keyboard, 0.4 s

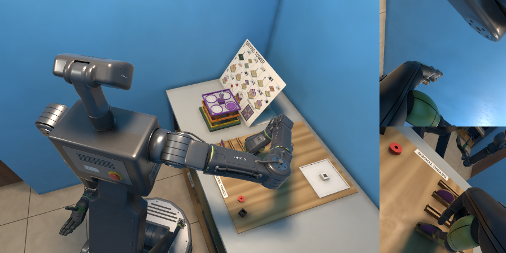R 276 992 640, -2 100 8, -95 1 -30, 2, tips 15 35 124, 16 60 126, 6 43 74, -10 40 66, -21 39 60. L -579 1153 402, -33 -75 -57, 8 -62 78, 96, tips 15 12 123, 21 -106 124, 4 -106 125, -13 -107 122, -28 -104 102. Base. Camera 1854, -1 77 64, 100 1 0

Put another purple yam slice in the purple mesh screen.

R> f11 s1 x2 thumb 0 3 0 index 1 -6 0
